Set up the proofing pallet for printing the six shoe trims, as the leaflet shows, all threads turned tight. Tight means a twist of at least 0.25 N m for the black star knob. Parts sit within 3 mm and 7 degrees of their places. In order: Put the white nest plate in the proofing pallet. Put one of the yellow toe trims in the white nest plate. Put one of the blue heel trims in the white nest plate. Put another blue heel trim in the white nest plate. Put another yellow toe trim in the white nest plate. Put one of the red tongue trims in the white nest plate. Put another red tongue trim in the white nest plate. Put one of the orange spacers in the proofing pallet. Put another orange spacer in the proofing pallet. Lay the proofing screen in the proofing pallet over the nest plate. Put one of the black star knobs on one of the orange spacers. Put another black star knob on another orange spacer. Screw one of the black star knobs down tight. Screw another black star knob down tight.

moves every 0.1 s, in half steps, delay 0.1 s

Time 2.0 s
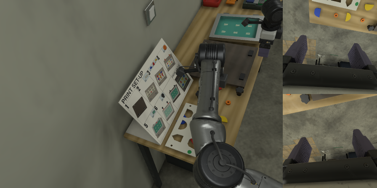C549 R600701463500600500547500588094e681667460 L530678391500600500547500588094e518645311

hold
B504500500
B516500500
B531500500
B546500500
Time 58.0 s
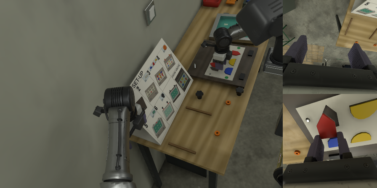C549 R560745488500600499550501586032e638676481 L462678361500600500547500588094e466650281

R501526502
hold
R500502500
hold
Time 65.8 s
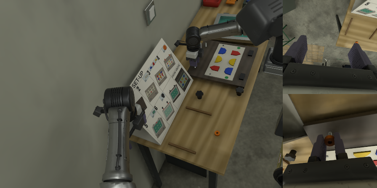C549 R528746501500600500547500588021e606686482 L462678361500600500547500588094e466650281

R500512500
R500512500
R500512500
R500512500
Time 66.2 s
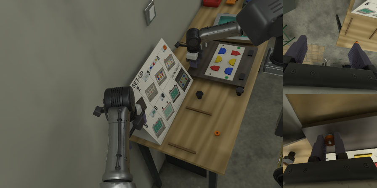C549 R528748501500600500547500588021e606686482 L462678361500600500547500588094e467650281

R500512500
R500512500
R500512500
R498512499
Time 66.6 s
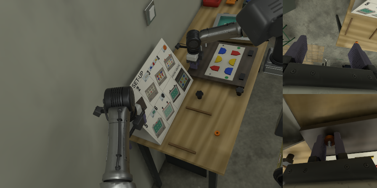C549 R528751501500600500547500588021e606687482 L462678361500600500547500588094e467650281

hold
R500502500
hold
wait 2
R500500500500500500515
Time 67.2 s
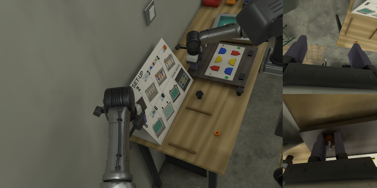C549 R528752501500600500547500588021e606688482 L462678361500600500547500588094e467650281

hold
hold
hold
hold
hold
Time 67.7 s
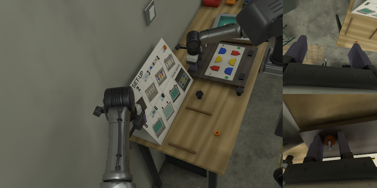C549 R528752501500600500547500588036e606688482 L462678361500600500547500588094e467650281

hold
R500488500
R501470498
R502452473
R506446437500498500500
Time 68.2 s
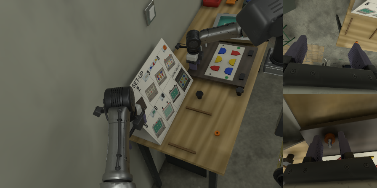C549 R528749501500600500547500588036e606687482 L462678361500600500547500588094e467650281

R511458401500496500500
R513478379500494500500
R514496369498494499500
R513500366498494499500e500500500
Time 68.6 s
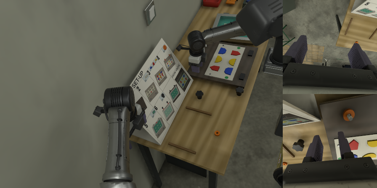C549 R530741483500600501545500589036e611685483 L462678361500600500547500588094e466650281

R513502364498492499500e488504498
R513500364498492499500
R516502363498492499500
R516502363500492500500
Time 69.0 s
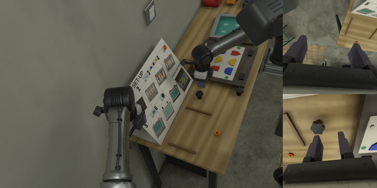C549 R532741456500600500540500592036e610686483 L462678361500600500547500588094e467650281

R515502365500492500500
R513502366498492499500
R513506366498494499500
R512516368499494498500
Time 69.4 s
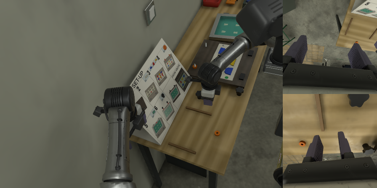C549 R536741429499600500535500594036e599692480 L462678361500600500547500588094e466650281

R513526381500494500500e420546461
R511536401
R508534431500498500500
R505526456498498499500
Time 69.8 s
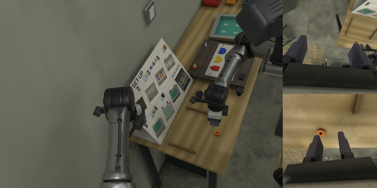C549 R538746405499600501532500595036e584702473 L461678360500600500547500588094e467650281

R502514478
R502506492
hold
R500500500
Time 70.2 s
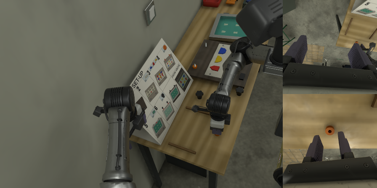C549 R539749398500600500531500595036e580706469 L462678361500600500547500588094e467650281

hold
R500508500
R500522500
R500536500
R500544500
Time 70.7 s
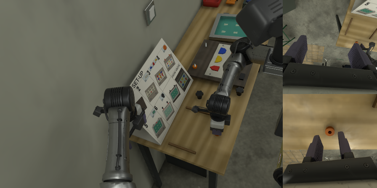C549 R539751399500600500531500595036e581707469 L462678361500600500547500588094e467650281

R500538500
R500526500
R500514500
hold
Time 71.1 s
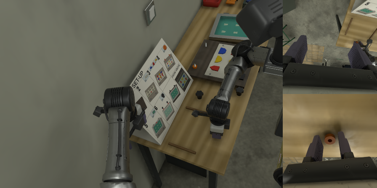C549 R539759398500600500531500595036e582710468 L462678361500600500547500588094e467650281

hold
R500500500500500500476
hold
hold
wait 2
